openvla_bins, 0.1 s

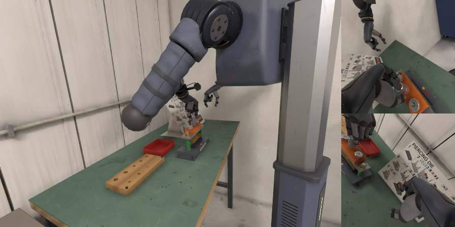R 268 -56 1064, 11 97 23, -97 6 21, 25, tips 15 19 124, 15 75 125, 7 44 74, -10 41 66, -21 39 60. L 119 22 857, 9 97 22, -63 22 -75, 20, tips 15 -22 124, 15 -71 125, 6 -43 74, -10 -40 66, -21 -39 60. Base. Camera 1206, -8 -97 -21

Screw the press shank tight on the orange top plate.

128 128 128 128 128 128 67 128 128 128 128 128 128 128 128 128 128 128 128 128 128 128 128 128 128 128 128 128 52 128 128 128 128 128 128 128 128 128 128 128 128 128 128 128 128 128 128
